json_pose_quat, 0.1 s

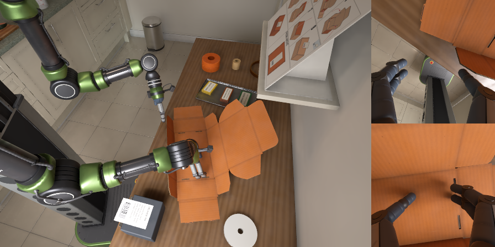R 556 -81 18, 33 -6 -94, -5 -100 4, 67, tips 0 -43 141, 12 41 143, -12 42 143. L 399 213 48, 0 -3 -100, 21 -98 3, 102, tips 0 60 146, 12 -59 147, -12 -59 147. Base. Camera 489 -457 812, 2 60 -80, 99 -9 -4
{"right": {"position": [0.556, -0.081, 0.018], "rotation": [0.027, 0.985, -0.023, 0.170], "gripper": 0.067, "thumb": [0.000, -0.043, 0.141], "index": [0.012, 0.041, 0.143], "middle": [-0.012, 0.042, 0.143]}, "left": {"position": [0.399, 0.213, 0.048], "rotation": [0.017, 0.994, 0.105, -0.002], "gripper": 0.102, "thumb": [0.000, 0.060, 0.146], "index": [0.012, -0.059, 0.147], "middle": [-0.012, -0.059, 0.147]}, "base": [0.000, 0.000, 0.000]}

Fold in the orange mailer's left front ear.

{"right": {"position": [0.553, -0.083, 0.009], "rotation": [0.029, 0.986, -0.019, 0.166], "gripper": 0.069, "thumb": [0.000, -0.043, 0.142], "middle": [-0.012, 0.044, 0.145]}, "left": {"gripper": 0.103}}
